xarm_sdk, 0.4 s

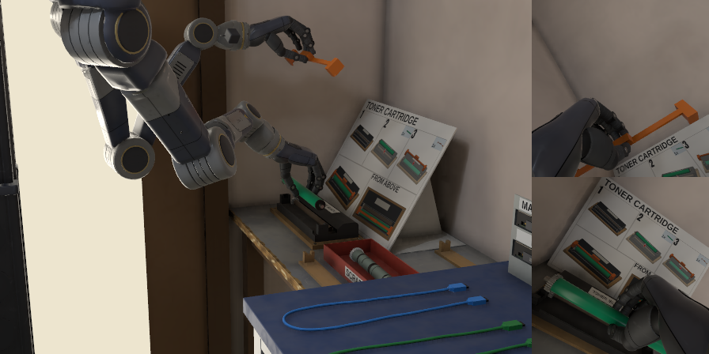R 550 201 100, 22 13 -97, 98 -1 22, 19, tips 16 28 125, 22 62 126, 4 63 125, -13 63 122, -27 59 109. L 561 219 406, 76 -9 -64, -65 0 -76, 7, tips 15 -35 124, 20 -57 126, 4 -58 125, -13 -58 122, -28 -54 109. Base. Camera -38 -1297 557, 30 92 -26, 95 -32 -1
right.set_servo_cartesian([550.3, 201.0, 100.4, 167.4, -7.7, 90.9])
right.set_gripper_position(171)
right.move_thumb(15.6, 28.3, 124.7)
right.move_index(21.8, 62.4, 126.0)
right.move_middle(4.1, 62.9, 125.4)
right.move_ring(-12.7, 63.5, 121.8)
right.move_little(-27.0, 59.0, 109.2)
left.set_servo_cartesian([561.5, 219.1, 406.0, -130.1, -3.3, -94.0])
left.set_gripper_position(61)
left.move_thumb(14.6, -35.5, 123.9)
left.move_index(20.4, -56.9, 126.0)
left.move_middle(3.7, -57.8, 125.1)
left.move_ring(-12.6, -58.0, 121.8)
left.move_little(-27.8, -53.6, 109.1)
base.move(0.0, 0.0, 0.0)

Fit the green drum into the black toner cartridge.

right.set_servo_cartesian([552.8, 210.2, 78.6, 171.8, -7.8, 90.2])
right.set_gripper_position(39)
right.move_thumb(16.2, 38.2, 122.3)
right.move_index(21.3, 55.4, 124.0)
right.move_middle(4.2, 59.9, 124.3)
right.move_ring(-12.6, 63.4, 121.5)
right.move_little(-27.0, 58.8, 109.1)
left.set_servo_cartesian([561.2, 218.3, 406.3, -130.1, -3.3, -94.1])
left.set_gripper_position(0)
left.move_thumb(15.3, -53.5, 117.0)
left.move_index(20.0, -43.1, 121.2)
left.move_middle(3.9, -54.7, 124.0)
left.move_ring(-12.3, -56.8, 121.6)
left.move_little(-27.7, -53.5, 109.1)
